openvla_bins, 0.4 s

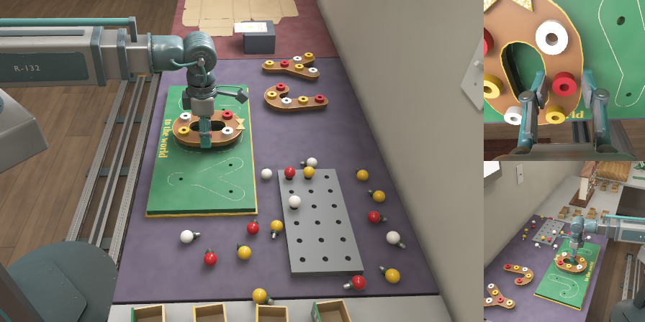R -90 -63 996, 0 73 68, 4 68 -73, 41. Base. Camera 1457, 0 -73 -69

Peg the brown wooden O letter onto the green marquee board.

128 133 133 128 128 128 84 128 128 128
